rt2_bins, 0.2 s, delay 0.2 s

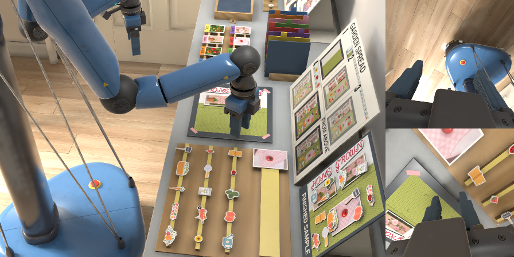R 523 -230 52, 1 0 -100, -77 -63 -1, 35. L 301 290 38, 0 0 -100, 0 -100 0, 94. Base. Camera 168 -1175 953, 17 72 -67, 97 -23 0

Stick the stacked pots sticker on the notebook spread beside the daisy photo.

0 121 113 127 128 128 156 161 128 128 128 128 128 128 0 128 128 128
